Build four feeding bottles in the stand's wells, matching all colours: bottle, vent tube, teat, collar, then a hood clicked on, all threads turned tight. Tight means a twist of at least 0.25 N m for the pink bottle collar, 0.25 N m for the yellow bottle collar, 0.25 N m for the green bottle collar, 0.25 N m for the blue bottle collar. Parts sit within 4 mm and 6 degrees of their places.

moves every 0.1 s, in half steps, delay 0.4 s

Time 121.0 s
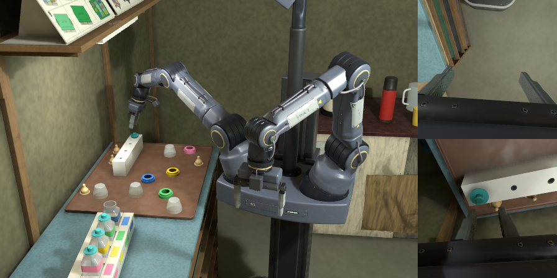C524 R407713757472596507476500403036e465632690 L533680526500600500593500464110e595593563

hold
R500516500
R500534500
R502540500
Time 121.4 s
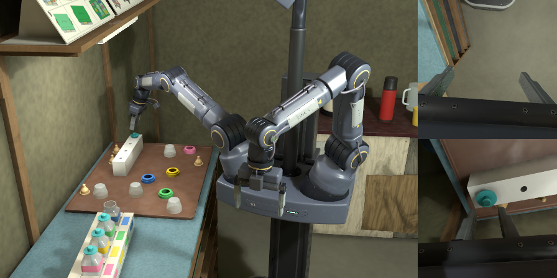C524 R407716760472596507476500403036e465637693 L533680526500600500593500464110e596593563

R502528500500500502500
R502516500
hold
hold
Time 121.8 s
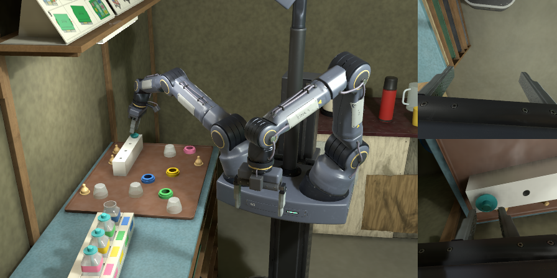C524 R407721760472596507476500403036e464639693 L533680526500600500593500464110e596593563

hold
R502496500500500500478
hold
R502498500
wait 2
